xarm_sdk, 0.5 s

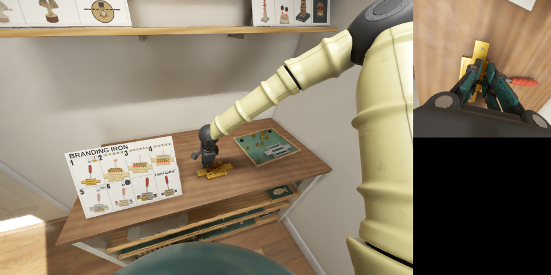R 608 40 89, 16 5 -99, 94 30 17, 12. Base. Camera 135 6 664, 77 6 -64, 7 -100 0
arm.set_servo_cartesian([608.1, 39.5, 88.6, 170.1, 0.1, 107.4])
arm.set_gripper_position(91)
base.move(0.0, 0.0, 0.0)

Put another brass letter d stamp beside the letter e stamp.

arm.set_servo_cartesian([600.1, 49.3, 74.4, 170.0, 0.1, 111.4])
arm.set_gripper_position(1)
